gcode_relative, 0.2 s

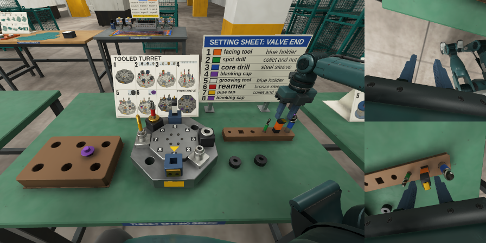R 413 -591 121, 0 -1 -100, -38 -93 1, 38. L 353 367 215, 0 1 -100, -35 -94 0, 36. Base. Head -22 40. Camera 108 -32 504, 71 -28 -64, -37 -93 0

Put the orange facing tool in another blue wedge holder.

T1 G91 G1 X-0.3 Y-0.7 Z-18.9 A0.5 B0.1 C0.2 S37.9
